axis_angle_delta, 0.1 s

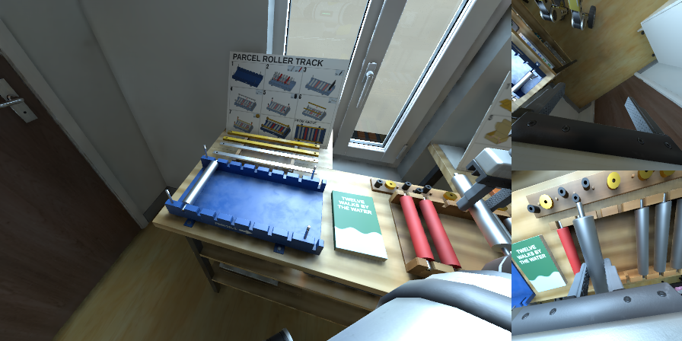R 154 -537 127, 0 0 -100, -65 -76 0, 27. L 360 329 341, 0 0 -100, 0 100 0, 110. Base. Head -23 44. Camera 116 -32 447, 67 -28 -69, -39 -92 0

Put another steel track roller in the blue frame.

right position: 3.9 3.8 0.0; rotation: 0.97 -0.24 -0.02 0.2; gripper: 0.0
left position: 0.0 0.0 -0.1; rotation: -0.35 0.92 0.18 0.1
base: 0.0 0.0 0.0
